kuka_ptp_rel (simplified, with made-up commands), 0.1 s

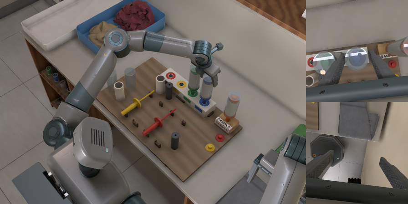R joints 5 133 22 93 -42 109 -162, 380 -469 477, 0 0 -100, 0 -100 0, 128. L joints 116 17 -105 77 -82 78 -121, 754 71 243, 35 1 -94, 0 -100 -1, 67. Torso joints 588. Base. Camera -145 -535 1461, 41 45 -80, 74 -67 0

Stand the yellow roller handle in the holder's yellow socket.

L: PTP_REL {A1 0.33, A2 0.38, A3 0.07, A4 1.18, A5 0.01, A6 0.09, A7 0.76}
